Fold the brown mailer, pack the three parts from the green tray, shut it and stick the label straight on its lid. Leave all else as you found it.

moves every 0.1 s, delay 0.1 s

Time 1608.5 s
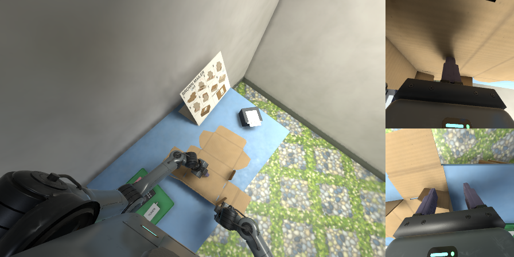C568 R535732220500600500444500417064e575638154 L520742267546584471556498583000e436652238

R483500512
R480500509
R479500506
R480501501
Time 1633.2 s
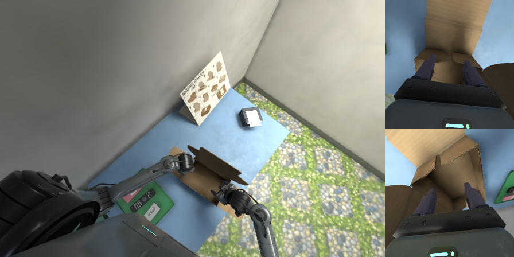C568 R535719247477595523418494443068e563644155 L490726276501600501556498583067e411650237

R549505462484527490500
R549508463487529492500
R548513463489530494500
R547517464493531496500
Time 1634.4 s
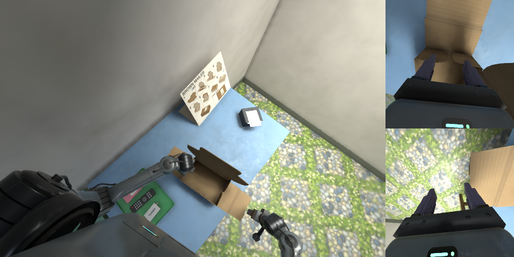C568 R586741211503600498414503550068e561639143 L490726276501600501556498583067e411650237

R499507498
hold
hold
hold
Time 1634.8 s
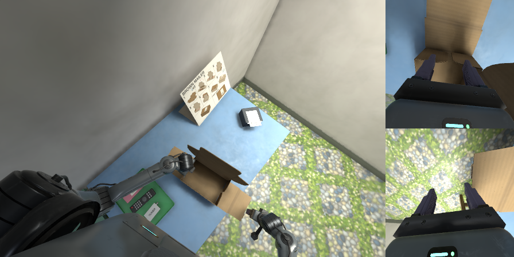C568 R586744211503600498414504550068e562639144 L490726276501600501556498583067e411650237

hold
hold
R501500498
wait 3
R500501498 L495515496
R500502498 L495516496
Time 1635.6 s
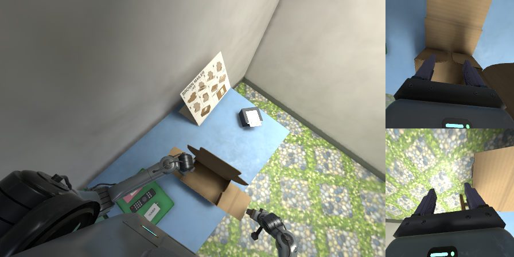C568 R586744211503600498414504550068e562639144 L490726276501600501556498583067e411650237

R499502500
R497501501
R495500501 L496516495
R495500501
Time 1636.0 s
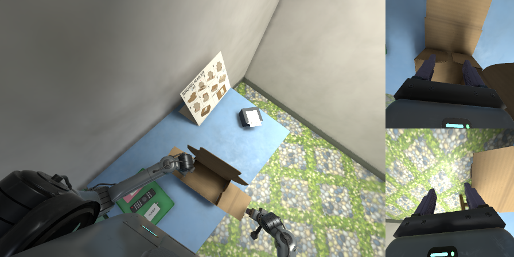C568 R585745212503600498414504550068e562640144 L490726276501600501556498583066e411650237

R497500501 L497516494
R497500501 L498515494
hold
hold
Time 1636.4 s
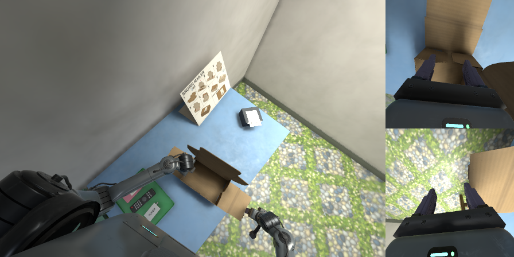C568 R584745212504600498414504550067e562640145 L490726276501600501556498583066e411650237

hold
R497500501503500499500
R496499501506500498500
R496498501508499496500
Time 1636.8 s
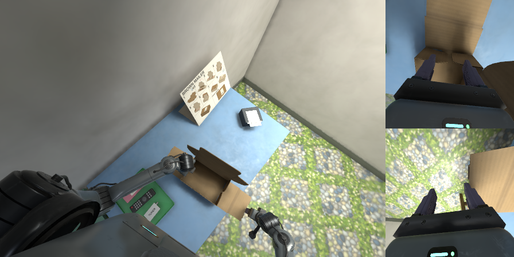C568 R584745212506600500414505551067e562639144 L490726276501600501556498583066e411650237

R496498501509499495500
R496499501511499495500
R496499500512500495500 L495515496
R494498498508506496500
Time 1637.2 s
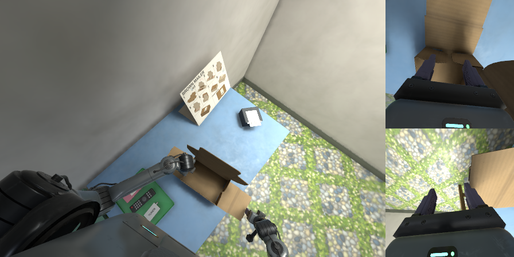C568 R584744212514598515414505552067e562635136 L491726276501600501556498583066e411650237

R493498497504511498500
R493496498502508500500
R494493500
R494489501
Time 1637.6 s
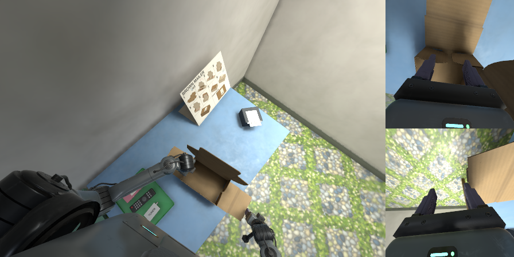C568 R584742211520596518421505561067e559633132 L491726276501600501556498583066e411650237

R492485502
R491482504500499501500
R489481505500498501500
R488480507499496502500
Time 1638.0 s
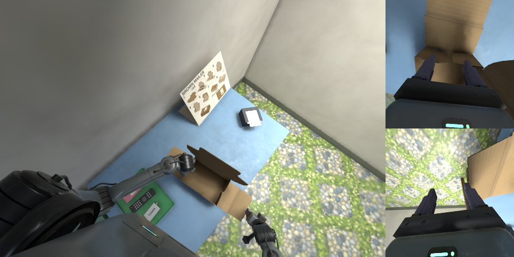C568 R582735213519597518421505561067e559631129 L491726276501600501556498583066e411650237

R486482509497496503500
R483485510494498505500
R481490511492499507500
R482502511489500508500
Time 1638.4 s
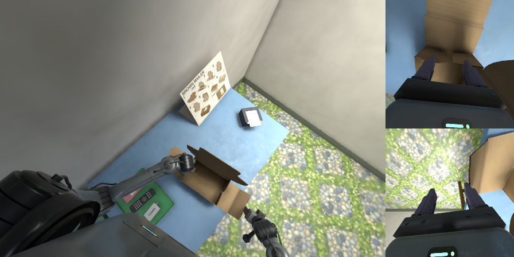C568 R576727217513598512418504557067e557632130 L491726275501600501556498583066e411650237

R481511511487500509500
R479510513491500506500
R479507512
R487507506
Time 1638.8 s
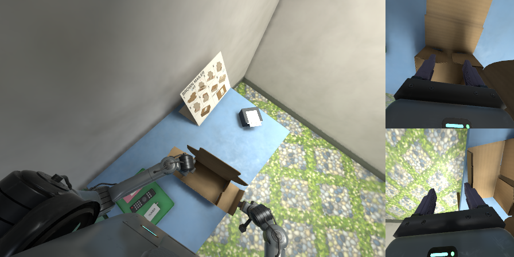C568 R569730222503600498417504556068e547644145 L491726275501600501556498583066e411650237

R496510501
R501518498
R503527495
R504533494
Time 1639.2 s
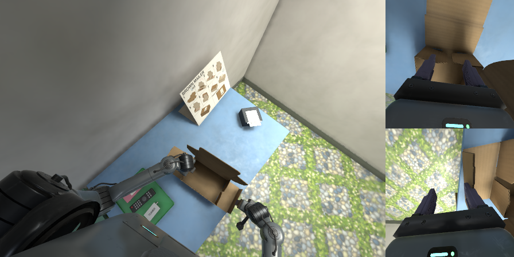C569 R570731220502600500417502556067e550643143 L494725273501600501557498582066e414649235

R503534495
R497501501500500500500 L497500500500500500500
hold
hold
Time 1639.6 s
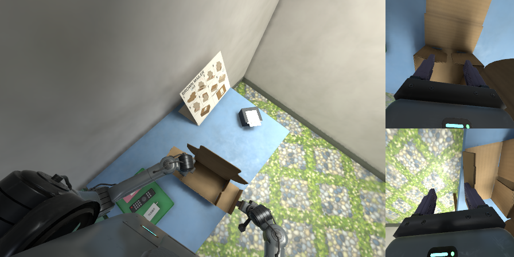C569 R568732223498600503416497555068e547644146 L491725275502600501556498583070e411650237

L498503500
hold
R500502500498501497500 L498504500500500501496
R500500499496501496500 L497505499499500502500
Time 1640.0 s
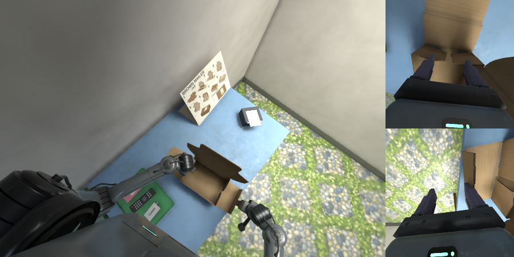C569 R567732223499600502416499555068e548644146 L491725276502600501556498583070e411650237

R500498498495502495500 L496507498498500503500
R500496498 L495509498
R500496499 L495511498
R499497500 L494513498
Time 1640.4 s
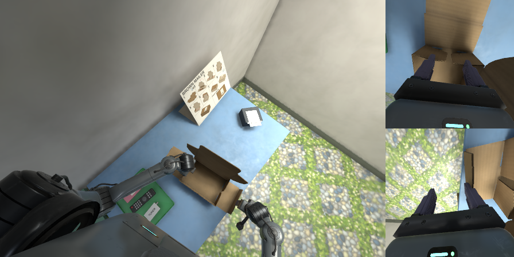C569 R568731223504600497417505556068e548644146 L491725275501600501556499583068e412650237

L494514497
R497500501 L493515497
R495500502
R493501504 L493514497
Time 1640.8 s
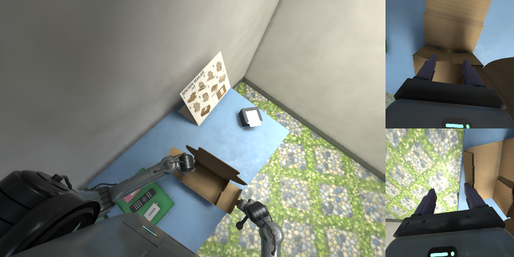C569 R569729220505600497418506557068e550643143 L494725273501600501557499582062e414649235

R492502504
R493502503
R494503502
R496504501
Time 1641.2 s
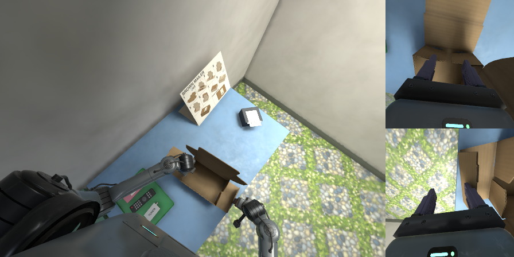C569 R567730222505600497418506557068e550643144 L494725273501600501557499582062e414649235

R497503500
hold
hold
R499501499
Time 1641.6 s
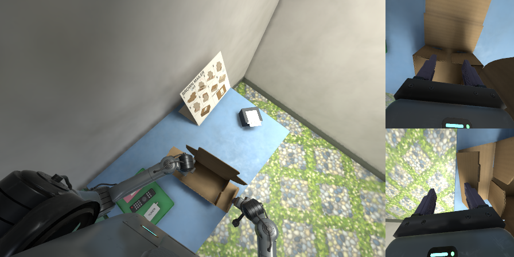C568 R564731225505600497417506556068e549644147 L491726275501600501556499583062e411650237

hold
hold
R498502500
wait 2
R499502498501500501500 L494515496
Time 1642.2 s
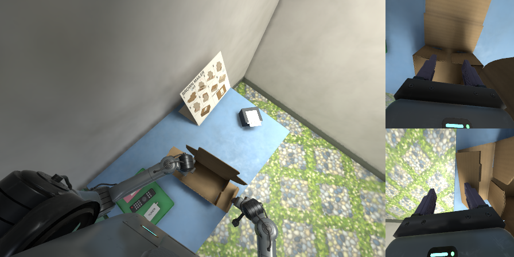C568 R563732226504600497417506556068e549644147 L491726275501600501556499583062e411650237

R500505497
R502508495501500501500 L495515495
R504509495
R506511494
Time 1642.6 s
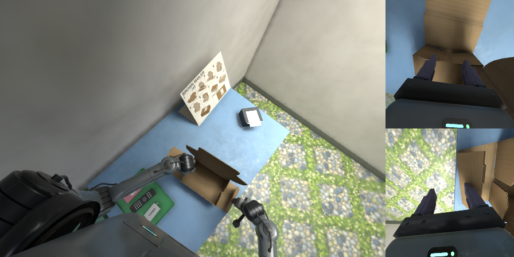C569 R567733222503600498418503557068e552643144 L494725273501600501557499582062e414649235

R507513494
R506515494
R504517494 L495515495
R502514496
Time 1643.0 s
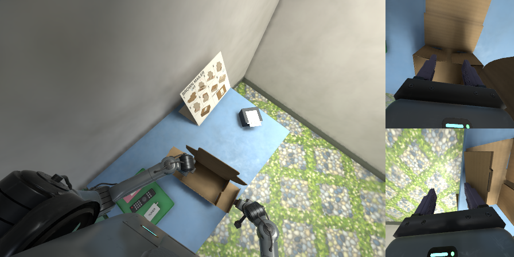C569 R570739220503600498418503557068e555643144 L494725273501600501556499583062e414649235

R501509498 L495515495
R499506499 L496515495
R498504499
R497503499 L495515495
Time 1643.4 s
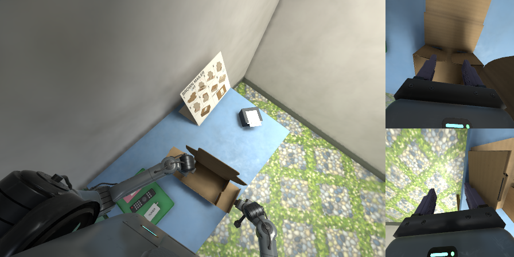C569 R570743219503600499418503557068e557643145 L494725272501600501556499583062e414649235

R496501500
R496501501
R496500501
R496498501
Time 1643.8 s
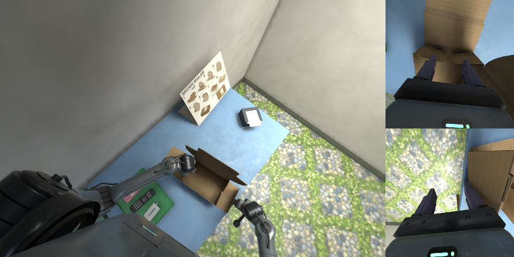C569 R570743220503600498418504557067e557643145 L494725272501600501556499583062e414649235

R495495501
R495492501
R495491501
R494489502
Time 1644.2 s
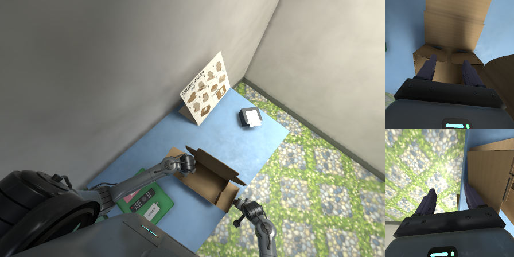C568 R567741223503600498417504556067e554644148 L491726275501600501556499583062e411650237

R493487503
R491484504
R488480506
R485477508
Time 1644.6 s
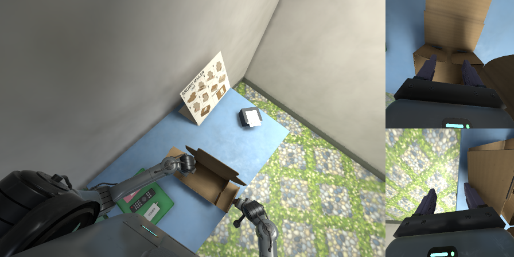C568 R565735224504600498417504556067e551644147 L491726275501600501556499583062e412650237

R482476510
R482478510
R483481510 L492515497
R483486510
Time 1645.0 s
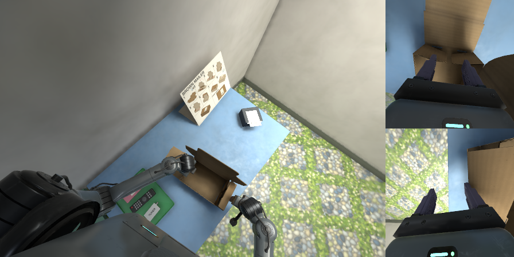C568 R558725229503600498417503556068e542645147 L492726275501600501556499583062e412650237

R482492510
R481496511 L491515498
R481499511
R482501510
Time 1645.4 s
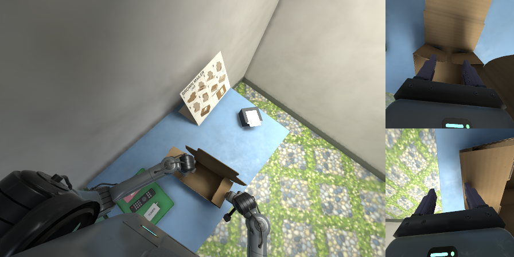C568 R551721234503600498417504556068e539646150 L491726275501600500556499583062e412650237

R484502509
R485499508
R486497508 L490514498
R486498508
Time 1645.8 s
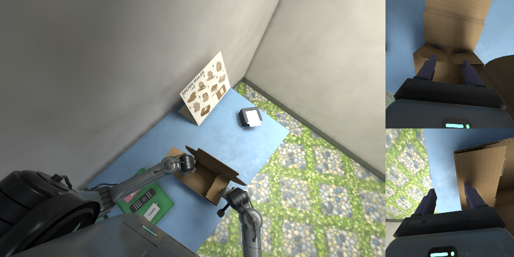C568 R544721238503600498417504556068e541647153 L491726275502600500556499583062e412650237

R486500508
R486502507 L491515498
R488505506
R490508504
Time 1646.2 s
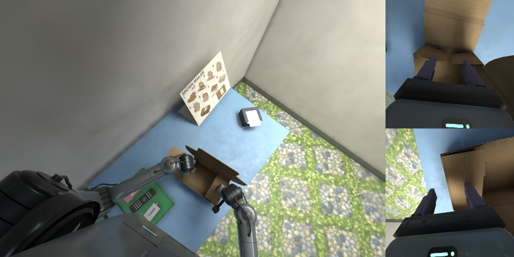C568 R539721242503600498417503556068e542648156 L491726275502600500556499583062e411650237

R492509504501500500492
R494510504506500499500e534494502
R496512502511500497489e558487500
R498515500513499494500e565483504
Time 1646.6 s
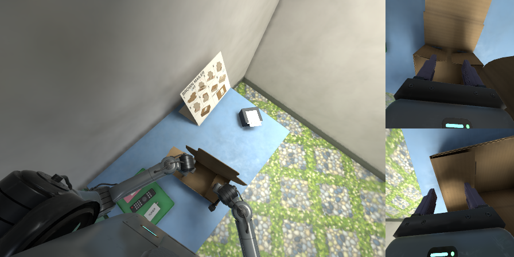C569 R539724241505600504418502557065e552647155 L494725273501600500557499582062e414649235

R497517499513499493497e556483512
R498517497513500492500e541487518
R499517497514500492500e524492520
R500518495513500492500
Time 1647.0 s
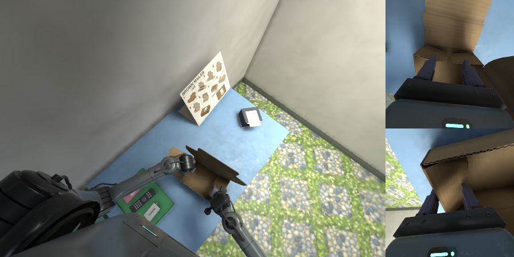C569 R539731241517596524418500557055e576641160 L494725273501600501557499582062e414649235

R500515498511500492500
R500513499508500494500
R499511499505500497500
R499507498503500498500
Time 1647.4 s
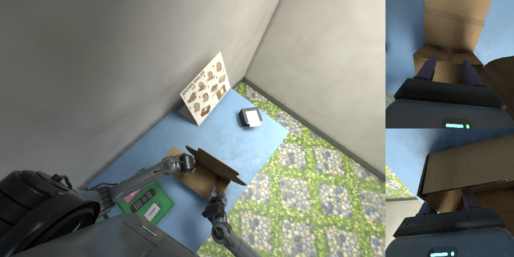C569 R539737241526589537418500557055e578641168 L494725273501600501557499582062e414649235

hold
hold
hold
R499500499499500500490
R499500499499500500490
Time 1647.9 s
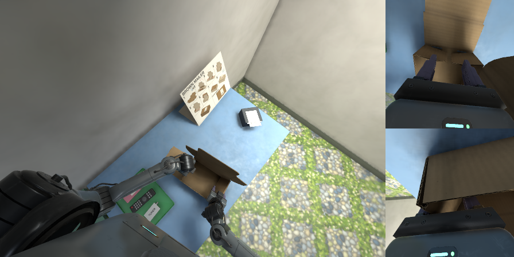C569 R539738241527588539418500557055e577642169 L494725273501600501557499582062e414649235

R501499498500500500490
R503499496500500500490
R504499495500500500490
R505499495500500500460
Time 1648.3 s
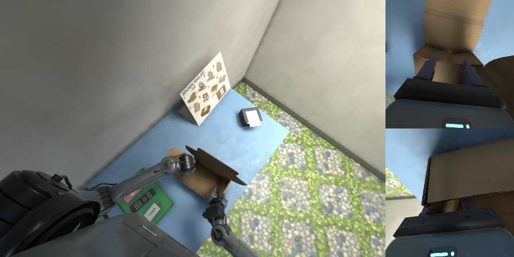C569 R540738240526588539417500556046e578641168 L494725273501600501557499582062e414649235

R506499495500500500460
R506500495500501500460
R504501496499501499472
R501500498
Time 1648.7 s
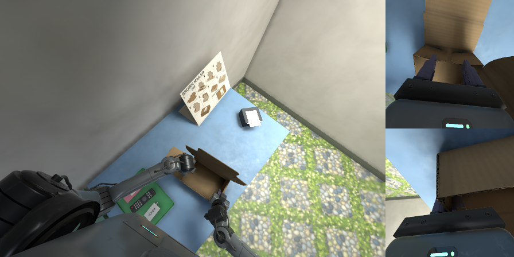C569 R543738238526588539418500557014e579640166 L494725273501600501557499582062e414649235

R501500498500500500500
hold
hold
hold
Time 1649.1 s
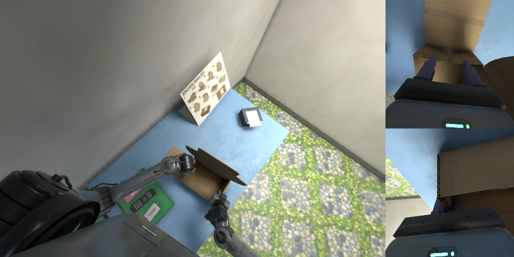C569 R543737238526588539417500556013e580640166 L494725273501600501557499582062e414649235

hold
hold
hold
R501502498500500500506
